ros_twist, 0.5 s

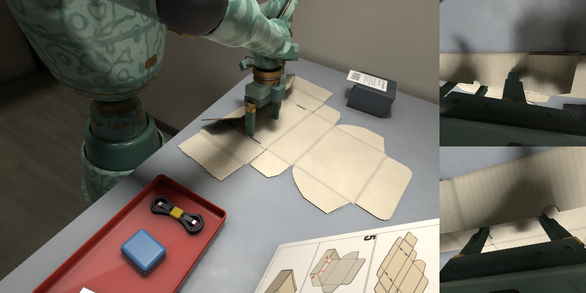R 490 -18 836, 17 -7 -98, 39 92 0, 102. L 491 143 860, 25 -37 -89, 68 72 -11, 0. Base. Camera 531 -589 1263, -18 70 -69, 93 35 10

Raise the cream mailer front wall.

right_twist: {linear: {x: 0.000, y: 0.000, z: -0.002}, angular: {x: 0.00, y: 0.00, z: 0.00}}
right_gripper: {position: 0.102}
left_twist: {linear: {x: -0.048, y: 0.029, z: 0.053}, angular: {x: 0.17, y: 0.17, z: 0.09}}
left_gripper: {position: 0.000}
cmd_vel: {linear: {x: 0.000, y: 0.000}, angular: {z: -0.002}}
